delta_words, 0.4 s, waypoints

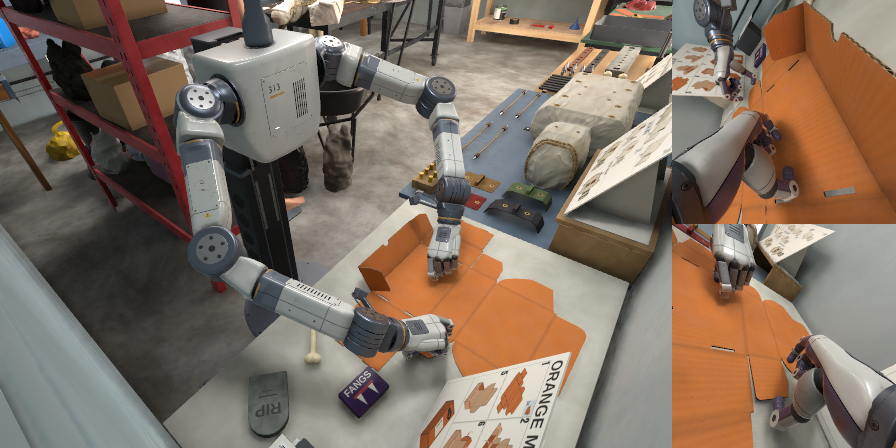R 171 758 461, 30 95 9, 90 -31 29, 36, tips 13 11 110, 15 80 110, 7 44 74, -10 40 66, -22 39 60. L 244 776 691, 18 98 -12, 50 2 87, 27, tips 16 -17 106, 16 -75 107, 6 -44 74, -10 -40 66, -21 -39 59. Base. Camera 1555, -3 65 76, 100 5 0

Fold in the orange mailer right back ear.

R right 13 up 23 away 9 tipaway 1 close 5t504505498i500500500m500500499r500500500l500500500 L right 1 down 21 away 3 tipaway 1 open 9t500503501i498486505m500500499r500500499l500500500 B500500500
